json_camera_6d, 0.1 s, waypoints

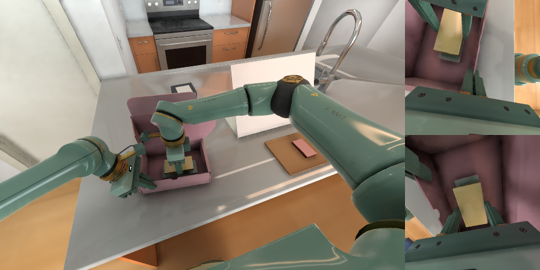R -83 98 547, 1 68 73, -18 -72 67, 54. L -159 156 490, 49 53 69, 18 72 -67, 3. Base. Camera 520, 0 -68 -73
{"right": {"position": [-0.083, 0.098, 0.547], "rotation": [-0.984, 0.135, -0.117, -0.178, -0.716, 0.675], "gripper": 0.054}, "left": {"position": [-0.159, 0.156, 0.490], "rotation": [0.853, -0.455, -0.256, 0.180, 0.717, -0.674], "gripper": 0.003}, "base": [0.000, 0.000, 0.000]}

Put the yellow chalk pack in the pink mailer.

{"right": {"position": [-0.083, 0.112, 0.562], "rotation": [-0.983, 0.136, -0.126, -0.185, -0.716, 0.673], "gripper": 0.044}, "left": {"position": [-0.158, 0.156, 0.490], "rotation": [0.852, -0.455, -0.258, 0.180, 0.718, -0.672], "gripper": 0.000}, "base": [0.000, 0.000, 0.000]}
